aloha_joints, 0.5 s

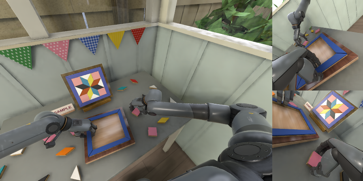R joints 30 64 -58 116 43 -42 26, 528 -153 21, 0 0 -100, 78 62 0, 48, tips 17 14 124, 26 78 125, 6 78 125, -13 40 66. L joints 45 78 -68 124 94 -41 -40, 442 157 46, 1 2 -100, -9 100 2, 24, tips 16 -26 124, 25 -67 125, 6 -67 125, -13 -41 61. Torso joints 705. Base. Camera 128 -25 624, 69 -22 -69, -30 -95 0
[0.791, 1.355, -1.190, 2.163, 1.648, -0.714, -0.690, 0.25, 0.016, -0.026, 0.124, 0.025, -0.067, 0.125, 0.006, -0.067, 0.125, -0.013, -0.041, 0.061, 0.522, 1.114, -1.017, 2.018, 0.748, -0.726, 0.457, 0.50, 0.017, 0.014, 0.124, 0.026, 0.078, 0.125, 0.006, 0.078, 0.125, -0.013, 0.040, 0.066, 0.705, 0.000, 0.000, 0.000]

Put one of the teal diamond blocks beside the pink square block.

[0.740, 1.568, -1.068, 2.182, 1.948, -0.778, -0.960, 0.54, 0.017, -0.012, 0.124, 0.026, -0.081, 0.125, 0.006, -0.081, 0.125, -0.013, -0.040, 0.065, 0.523, 1.118, -1.010, 2.032, 0.743, -0.739, 0.469, 0.34, 0.018, 0.018, 0.123, 0.026, 0.077, 0.124, 0.006, 0.074, 0.124, -0.013, 0.041, 0.062, 0.705, 0.000, 0.000, 0.000]
